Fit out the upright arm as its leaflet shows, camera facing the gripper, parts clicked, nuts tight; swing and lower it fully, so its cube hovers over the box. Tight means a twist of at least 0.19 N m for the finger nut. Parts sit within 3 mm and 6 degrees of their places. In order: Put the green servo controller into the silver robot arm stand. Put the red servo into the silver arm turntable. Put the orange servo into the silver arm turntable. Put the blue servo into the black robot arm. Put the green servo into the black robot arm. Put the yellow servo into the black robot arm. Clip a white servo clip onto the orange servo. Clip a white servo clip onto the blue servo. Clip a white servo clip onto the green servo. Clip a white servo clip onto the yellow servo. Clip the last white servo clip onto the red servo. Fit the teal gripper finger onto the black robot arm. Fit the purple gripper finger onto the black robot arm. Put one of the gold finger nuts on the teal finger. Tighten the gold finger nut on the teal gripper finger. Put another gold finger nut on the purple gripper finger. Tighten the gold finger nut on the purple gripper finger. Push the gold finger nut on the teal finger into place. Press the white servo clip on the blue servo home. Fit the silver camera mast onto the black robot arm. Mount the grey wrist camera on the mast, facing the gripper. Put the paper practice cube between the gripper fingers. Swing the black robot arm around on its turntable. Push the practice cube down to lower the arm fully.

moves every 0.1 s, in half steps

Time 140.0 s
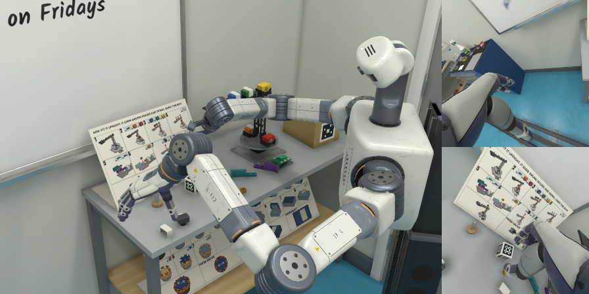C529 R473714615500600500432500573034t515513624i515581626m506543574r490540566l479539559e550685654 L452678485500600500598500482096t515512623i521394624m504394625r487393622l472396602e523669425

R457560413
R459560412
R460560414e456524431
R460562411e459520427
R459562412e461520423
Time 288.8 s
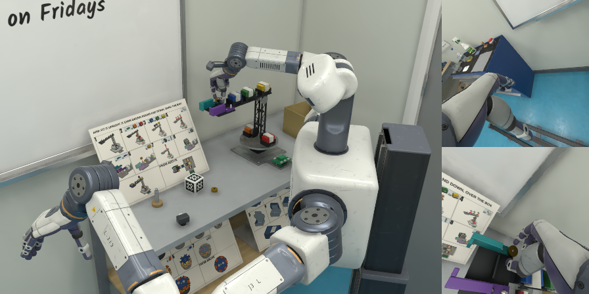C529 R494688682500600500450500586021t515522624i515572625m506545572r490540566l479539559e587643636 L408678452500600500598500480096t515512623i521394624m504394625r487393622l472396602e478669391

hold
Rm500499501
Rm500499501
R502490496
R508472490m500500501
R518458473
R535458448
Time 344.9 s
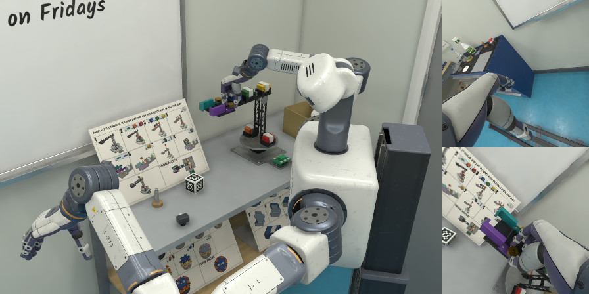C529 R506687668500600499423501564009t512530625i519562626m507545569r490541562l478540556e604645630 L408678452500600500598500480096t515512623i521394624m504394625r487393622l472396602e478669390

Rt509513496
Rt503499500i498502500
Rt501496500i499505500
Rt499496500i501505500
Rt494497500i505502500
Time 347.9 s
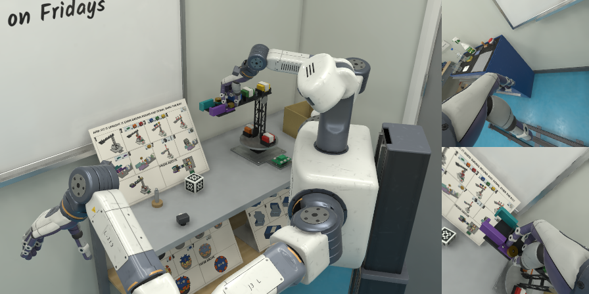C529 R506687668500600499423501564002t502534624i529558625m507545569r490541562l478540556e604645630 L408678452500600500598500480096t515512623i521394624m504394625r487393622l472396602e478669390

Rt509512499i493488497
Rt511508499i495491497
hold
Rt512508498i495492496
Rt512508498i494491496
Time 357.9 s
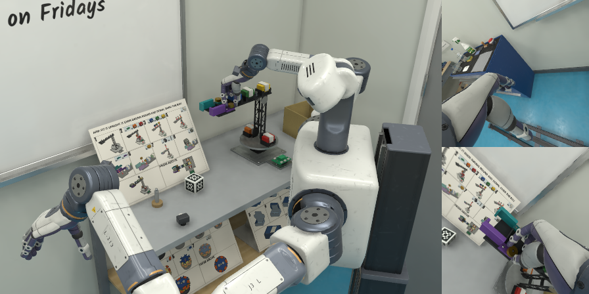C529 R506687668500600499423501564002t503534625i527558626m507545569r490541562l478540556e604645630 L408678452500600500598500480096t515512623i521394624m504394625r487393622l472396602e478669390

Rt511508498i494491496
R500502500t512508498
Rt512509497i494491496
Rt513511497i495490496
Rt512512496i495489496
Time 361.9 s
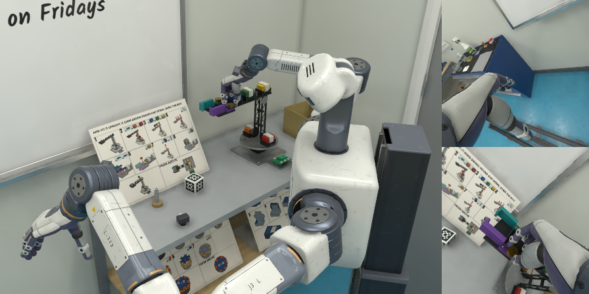C529 R506687668500600499423501564002t504534625i527558626m507545569r490541562l478540556e604645630 L408678452500600500598500480096t515512623i521394624m504394625r487393622l472396602e478669390

Rt509508499i495492497
hold
Rt510508499
hold
Rt509509498
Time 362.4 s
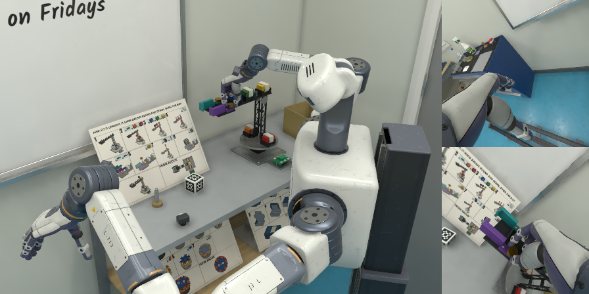C529 R506687668500600499423501564005t506532625i525559626m507545569r490541562l478540556e604645630 L408678452500600500598500480096t515512623i521394624m504394625r487393622l472396602e478669390

Rt506512497i497489496
Rt503507498i499494497
Rt498500499i502501499
Rt497497500i503504500
Rt500495500i501505500
Rt505494500i496506500
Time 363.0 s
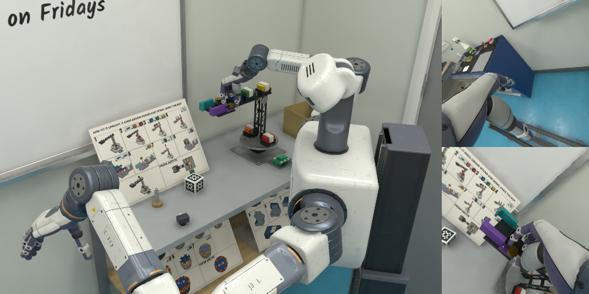C529 R506687668500600499423501564009t503530624i528562626m507545569r490541562l478540556e604645630 L408678452500600500598500480096t515512623i521394624m504394625r487393622l472396602e478669390

Rt510495500i490505500
Rt511496500i488504500
Rt499501500i502499500
Rt500501500i501500500m500499503r500500502l501499502
Rt502500500i498501500m500499505r500498504l501499503
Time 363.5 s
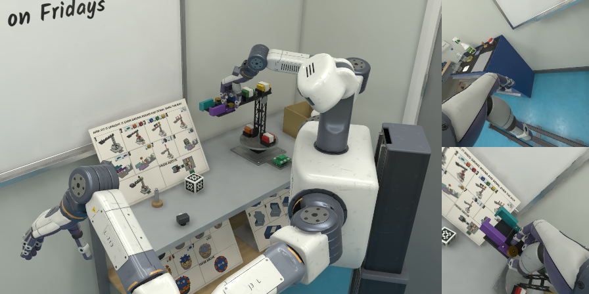C529 R506687668500600499423501564014t510526625i522567626m507545570r490541562l478540556e604645630 L408678452500600500598500480096t515512623i521394624m504394625r487393622l472396602e478669390

Rt505505500i493501500r500499504l501499503
Rt503506500i495497500
Rt501506500i498495500l500500501
Rt501500500i500493500
Rt500503499i500497499
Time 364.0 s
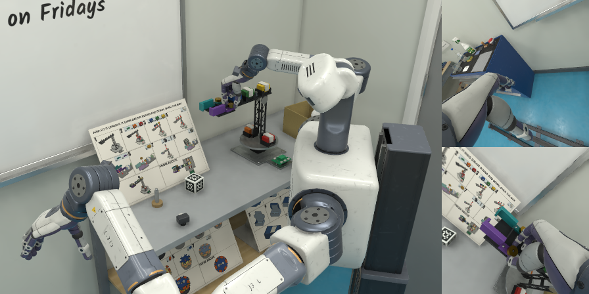C529 R506687668500600499423501564011t514529625i515565626m507544574r490540566l479539559e604645630 L408678452500600500598500480096t515512623i521394624m504394625r487393622l472396602e478669390

Rt501508498i501493498m500500499r500500499l500500499
Rt501514497i502490497m500500497r500500497l500500497
Rt501515496i502488497l501500497
Rm500500497r500500497
Ri502488496m500500497r500500497l501501498
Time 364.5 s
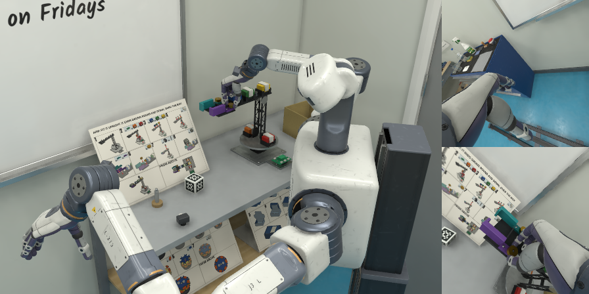C529 R506687668500600499423501564009t515530625i515564626m507544571r490540563l479539557e604645630 L408678452500600500598500480096t515512623i521394624m504394625r487393622l472396602e478669390

Rm500500497l501501498
Rm500500497r500500497l500500498
Rm500500497r500500497l500500498
hold
Rm500500497r500501497l500501498
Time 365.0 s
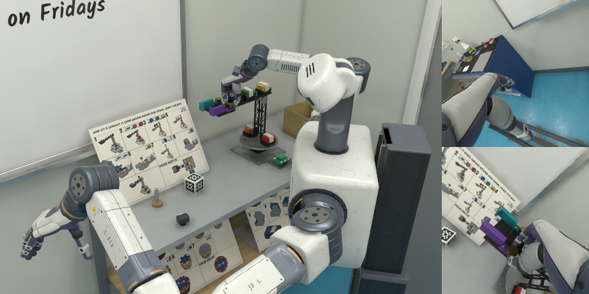C529 R506687668500600499423501564009t515530625i516564625m507544566r490540558l479540553e604645630 L408678452500600500598500480096t515512623i521394624m504394625r487393622l472396602e478669390

hold
Rm500500497l500501498
hold
Rm500501498r499501499l500501499
hold
hold
Rr500502499
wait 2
Rt501509498i501491498m500500501r500499501l500500501
Rt500498500i500502500m500500502r500499502
Rt499495500i501505500m500500503r500499503l500499502
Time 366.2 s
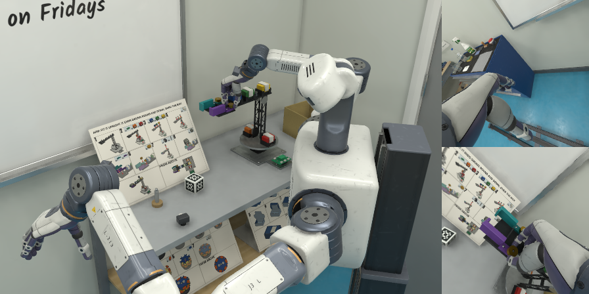C529 R506687668500600499423501564012t514529625i516565626m507545564r490542557l478542552e604645630 L408678452500600500598500480096t515512623i521394624m504394625r487393622l472396602e478669390

Rt495497500i505503500l501499502
Rt489501500i510500500m500500502r500499502l501499502
Rt486506500i513495500m500500502r500499502
Rt488507500i512493500l500500501
Rt496509500i504492499m500500502l500500501
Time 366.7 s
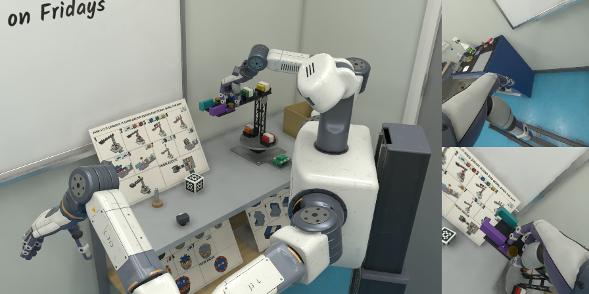C529 R506687668500600499423501564008t499531625i531562626m507545567r490541560l478541554e604645630 L408678452500600500598500480096t515512623i521394624m504394625r487393622l472396602e478669390

Rt505511499i497489498r500500501
Rt511513499i493487497
Rt512508500i494491498r500500501l501500501
Rt511507499m500500501
Rt511507499i495492497
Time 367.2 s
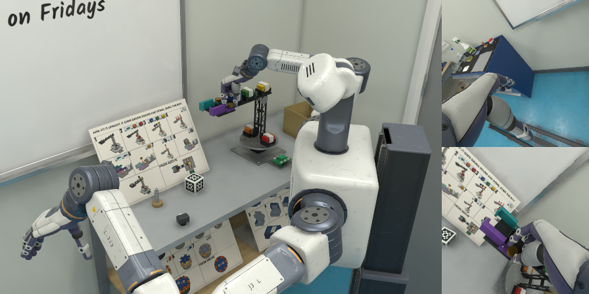C529 R506687668500600499423501564002t503535625i527559626m507545569r490541561l479541555e604645630 L408678452500600500598500480096t515512623i521394624m504394625r487393622l472396602e478669390

Rt511508498i494492496
Rt512509497
Rt512510497i493491496
Rt512511496i494490496r500500501
Rt512512496i495489496
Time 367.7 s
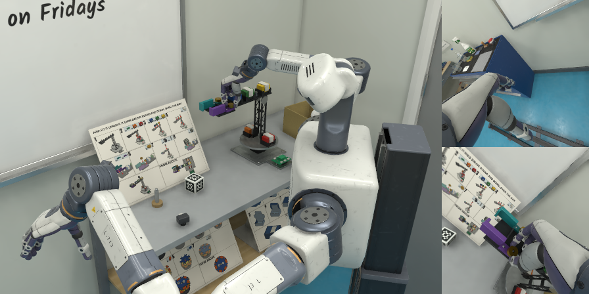C529 R506687668500600499423501564009t510530625i519562626m507545569r490541562l479541556e604645630 L408678452500600500598500480096t515512623i521394624m504394625r487393622l472396602e478669390

Ri497489496
Rt504500500i497501500
Rt502497500i498504500
Rt501496500i499505500
Rt498497500i502504500
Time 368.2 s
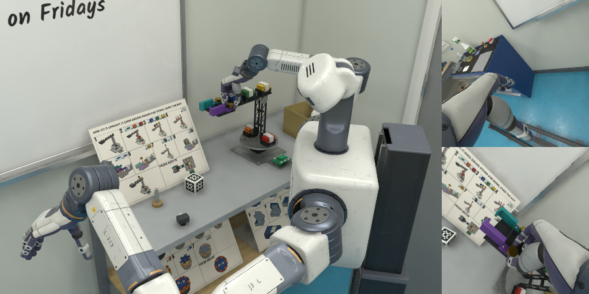C529 R506687668500600499423501564015t516527625i515567626m507545569r490541562l479541556e604645630 L408678452500600500598500480096t515512623i521394624m504394625r487393622l472396602e478669390

Rt491500500i508501500
Rt486504500i514496500
Rt485508500i514492500
Rt492509499i508492499
Rt501510499i500490498
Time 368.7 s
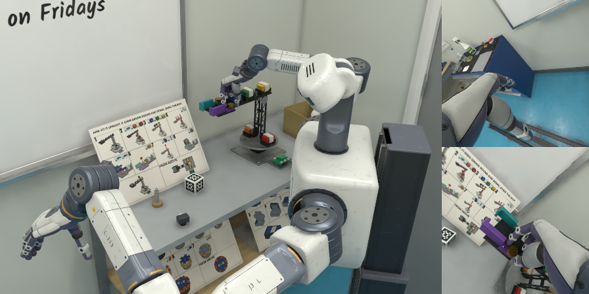C529 R506687668500600499423501564004t499533625i531560625m507545569r490541562l479541556e604645630 L408678452500600500598500480096t515512623i521394624m504394625r487393622l472396602e478669390

Rt508512499i494488497
Rt510512499i493488497
Rt511507500i495492498
Rt511507499i495492497
Rt512507498i495492496
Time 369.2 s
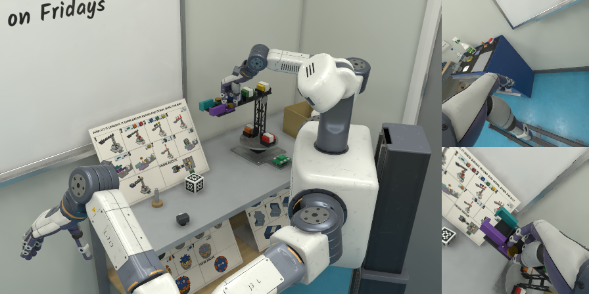C529 R506687668500600499423501564002t503535625i527558626m507545569r490541562l479541556e604645630 L408678452500600500598500480096t515512623i521394624m504394625r487393622l472396602e478669390

Rt512508498i494492496
Rt513509497i494492496
Rt513510497i494491496
Rt512511496i494490496l500500501
Rt511513496
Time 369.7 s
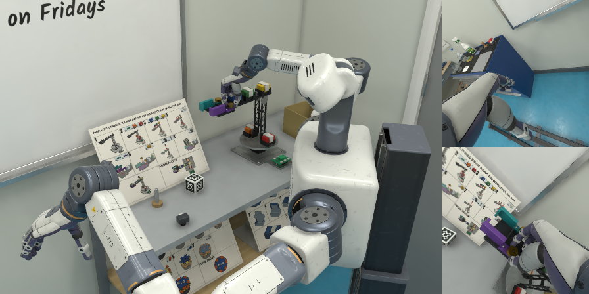C529 R506687668500600499423501564009t511530625i518563625m507545569r490541562l479541556e604645630 L408678452500600500598500480096t515512623i521394624m504394625r487393622l472396602e478669390

hold
Rt504498500i498503500
Rt502496500i498505500
Rt500496500i500505500
Rt493498500i505502500
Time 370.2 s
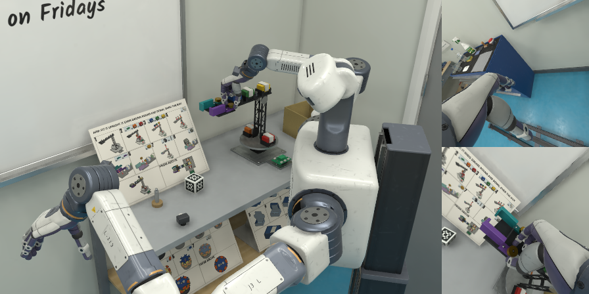C529 R506687668500600499423501564015t516526625i516568625m507545569r490541562l479541556e604645630 L408678452500600500598500480096t515512623i521394624m504394625r487393622l472396602e478669390

Rt487502500i512498500
Rt484506500i514494500
Rt489508500i511492500
Rt497510499i503491499
Rt506512499i496489498
